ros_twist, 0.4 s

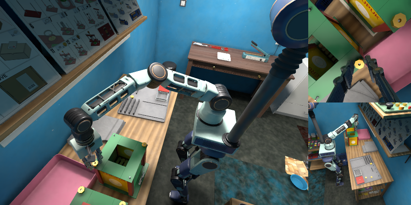R 511 434 240, -1 2 -100, 49 87 1, 34. Base. Camera 210 686 928, 16 -71 -68, -96 -28 7

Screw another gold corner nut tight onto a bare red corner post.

twist: {linear: {x: 0.001, y: -0.002, z: -0.001}, angular: {x: 0.03, y: -0.04, z: 2.18}}
gripper: {position: 0.034}
cmd_vel: {linear: {x: 0.000, y: 0.000}, angular: {z: 0.000}}
